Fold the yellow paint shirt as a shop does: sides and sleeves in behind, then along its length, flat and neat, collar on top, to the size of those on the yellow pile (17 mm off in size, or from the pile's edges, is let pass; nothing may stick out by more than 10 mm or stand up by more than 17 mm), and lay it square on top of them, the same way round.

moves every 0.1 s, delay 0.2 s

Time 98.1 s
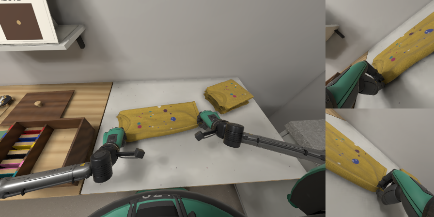C551 R546631330496597523484477596000t514545621i519558625m505556625r488552622l472554609e620560251 L455630311496597526516526405000t516460625i521445627m506447626r487453621l472451609e383569246 E495548

R500487505504500501500 L498487507504500501500
R499487506504500501500i501480492 L499487507504500500500
R499488507504500501500 L499488508503500500500
R499488508504500500500r500499500l500499500 L498488509503500501500
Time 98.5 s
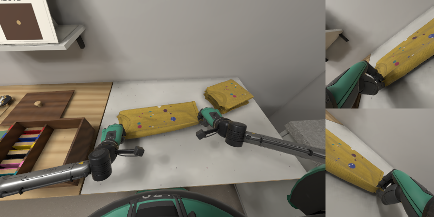C551 R546625332495596529484471594000t515545621i522557626m504556624r488552622l472554609e620558251 L455625314495595531516532407000t516460625i521445627m506447626r487453621l472451609e382568246 E495548

R499488508504500500500t504526486 L498488509503500501500
R499489507504500501500 L498490509503500500500
R499491507504500501500m501491496 L499491508503500500500
R499493506 L499493507
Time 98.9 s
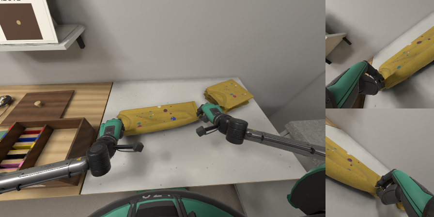C551 R546621335494594534484466593000t515546621i524557626m504556625r488551622l472553609e620558251 L454621317494594535515535408000t516459625i521445627m506447626r487453621l472451609e382567246 E495548

R499494505502500500500 L499494505502500500500
L499497503
R500499501
hold
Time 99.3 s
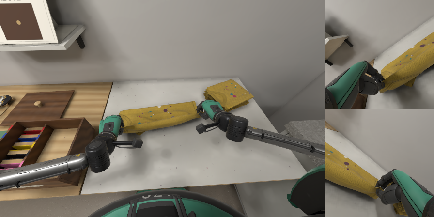C551 R545619337494593536484463592000t516546621i524557626m505556625r488551622l472553609e620558251 L454618320494593537515538409000t516459625i521445627m506447626r487453621l472451609e382566247 E495548

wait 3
R500498502501500500500 L500497502500500501500
R499495503502500501500 L499494504
R499492505502500501500 L499492506501499501500
R499492506 L498491507502499501500
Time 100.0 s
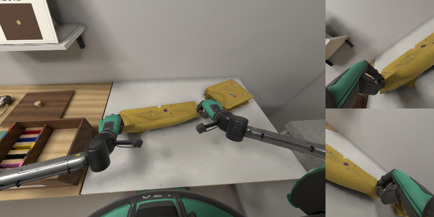C551 R545618338494592538484462591000t516546621i524557626m505556625r488551622l472553609e620558251 L453617321493593537515538409000t516459625i521445627m506447626r487453621l472451609e382566247 E495548

R499490508502500500500 L498490508502500500500
R499490509503500500500 L498489509503500500500
R498488510503500501500 L498488510503500500500
R498488510502500501500 L498487511503500501500e499494506
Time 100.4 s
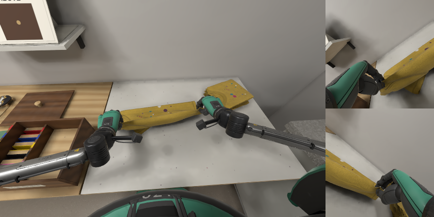C551 R545614341493591540485459590000t516546621i524557626m505556625r488551622l472553609e620558252 L453613324493591540516541410000t516459625i521445627m506447626r487453621l472451609e382565248 E495548

R498487511502500500500 L498486512
R499487512503500500500 L497486513502500501500
R498486513503500500500 L497486513503500500500
R498486513503500501500 L497485514503500500500
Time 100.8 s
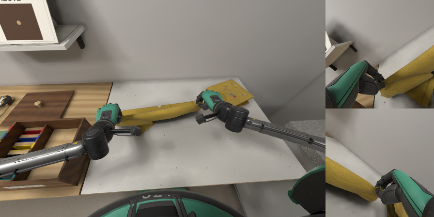C551 R544609346493590543485456589000t516546621i524557626m505556625r488551622l472553609e619559254 L452608329492590543515544411000t516459625i521445627m506447626r487453621l472451609e382563250 E495548

R497485514503500501500 L497484515503500500500
R497485515503500501500 L498484515503500501500
R497486515 L498485516503500501500
R498486515502500500500 L498486516
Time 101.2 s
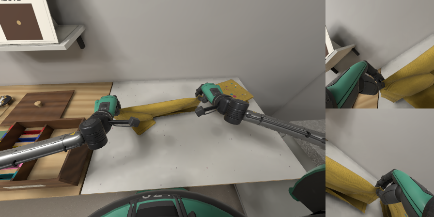C551 R543603353492588547485452587000t516546621i524557626m505556625r488551622l472553609e618560256 L451601336491588547515548413000t516459625i521445627m506447626r487453621l472451609e382562252 E495548

R498487515502500500500 L497487516502500500500
R498488515502500500500 L497487516
R497489515 L497489516
R497490515 L497489516
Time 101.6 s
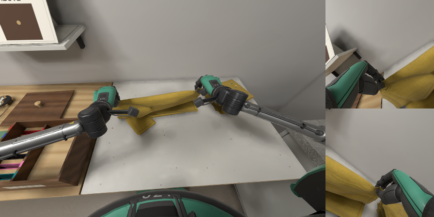C551 R542598358492587549485451586000t516546621i524557626m505556625r488551622l472553609e616561260 L450596342491587549515550414000t516459625i521445627m506447626r487453621l472451609e382561254 E495548

R497492515e495501511 L497491515
R497493514 L497493514
R498493513 L497494513
R498494511 L498494512e501495506
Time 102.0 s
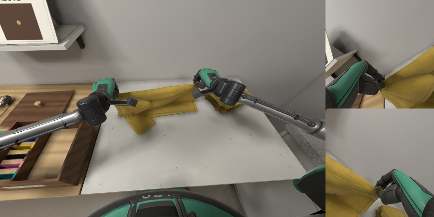C551 R541595365492587549485450586000t516546621i524557626m505556625r488551622l472553609e614562264 L448592349491587549515550414000t516459625i521445627m506447626r487453621l472451609e383560257 E495548

R499496510 L498495510
R499497508 L498496508
R499498505 L499499505
hold
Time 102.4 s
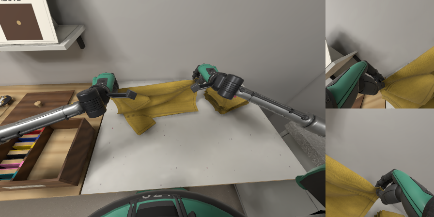C551 R540593369492587549485450586000t516546621i524557626m505556625r488551622l472553609e612563267 L448591352491587549515550414000t516459625i521445627m506447626r487453621l472451609e384559259 E495548

L500499500
hold
hold
hold
